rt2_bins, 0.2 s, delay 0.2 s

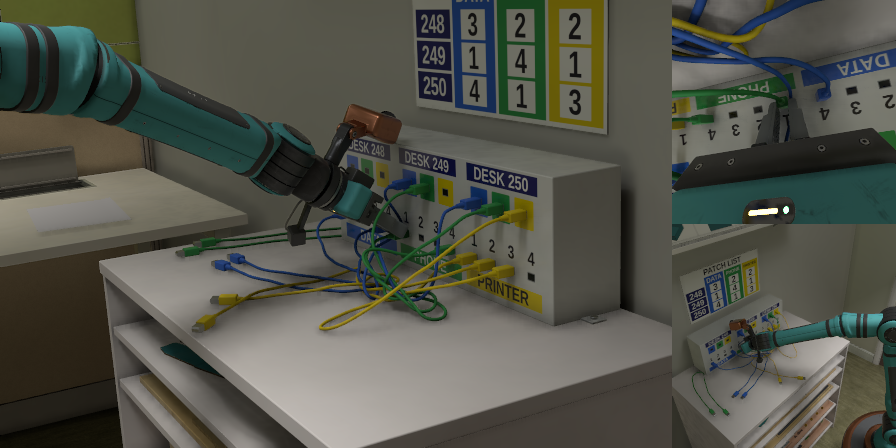R 895 44 66, 78 -24 -58, 29 96 0, 14. Camera -194 -963 436, 67 70 -24, 71 -70 -6

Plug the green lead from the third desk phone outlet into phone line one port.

0 127 128 128 128 128 128 198
